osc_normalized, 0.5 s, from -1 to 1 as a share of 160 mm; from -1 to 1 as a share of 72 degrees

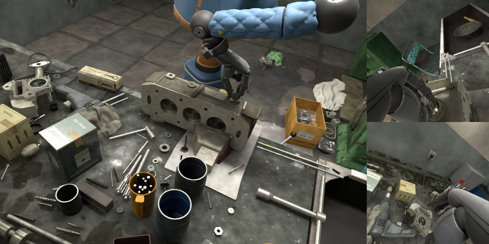R 524 79 367, 0 0 -100, 100 0 0, 96, tips 17 -13 122, 29 106 124, 6 107 125, -18 107 121. L 223 419 182, 0 10 -99, 88 -48 -5, 0, tips 13 -41 122, 25 -63 126, 6 -47 122, -14 -43 56. Camera 712 892 647, -42 -61 -68, -87 49 9

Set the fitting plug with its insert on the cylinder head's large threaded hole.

[0.002, -0.004, -0.001, 0.000, 0.000, 0.000, -1.00, 0.000, 0.000, 0.000, 0.000, 0.000, 0.000, 0.000, 0.000, 0.000, 0.000, 0.000, 0.000, -0.016, 0.016, -0.009, 0.006, 0.001, 0.026, 0.90, 0.007, 0.216, 0.100, 0.019, -0.196, 0.088, 0.000, -0.004, -0.019, 0.000, 0.000, 0.000]
